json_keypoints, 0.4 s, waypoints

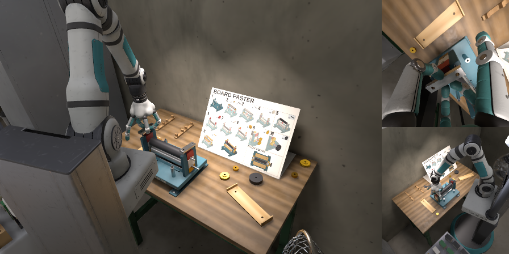R 456 109 183, 0 0 -100, -31 -95 0, 19, tips 0 -18 132, 93 -30 144, 9 15 132, -10 14 132, -89 -29 145. Base. Camera -377 -472 841, 76 34 -56, 35 -93 -9
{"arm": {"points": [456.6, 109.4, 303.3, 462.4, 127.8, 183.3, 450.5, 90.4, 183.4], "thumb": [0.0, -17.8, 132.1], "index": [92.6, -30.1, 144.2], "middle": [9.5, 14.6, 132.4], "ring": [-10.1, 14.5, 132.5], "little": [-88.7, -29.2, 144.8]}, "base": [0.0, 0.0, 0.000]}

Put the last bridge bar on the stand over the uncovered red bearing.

{"arm": {"points": [458.4, 112.1, 297.3, 460.8, 120.4, 177.0, 453.6, 97.2, 177.7], "thumb": [0.0, -13.4, 129.4], "index": [93.6, -30.2, 143.2], "middle": [9.5, 8.6, 129.4], "ring": [-10.1, 8.5, 129.5], "little": [-88.7, -29.3, 144.7]}, "base": [-0.2, -0.2, 0.000]}
